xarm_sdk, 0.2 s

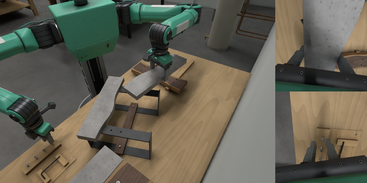R 507 -411 818, 0 0 -100, 81 59 0, 26. L 556 157 958, -1 1 -100, -99 -13 0, 77. Base. Camera 1068 -246 1471, -63 34 -69, 52 85 -5
right.set_servo_cartesian([506.9, -410.5, 817.8, 179.9, -0.1, 126.3])
right.set_gripper_position(202)
left.set_servo_cartesian([556.3, 157.0, 958.2, 179.8, 0.8, -82.6])
left.set_gripper_position(597)
base.move(0.0, 0.0, 0.0)

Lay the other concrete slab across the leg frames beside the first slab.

right.set_servo_cartesian([506.5, -410.9, 817.8, 179.9, -0.1, 126.3])
left.set_servo_cartesian([585.2, 115.6, 964.1, 179.8, 0.3, -74.6])
left.set_gripper_position(519)
base.move(0.0, -0.1, 0.0)
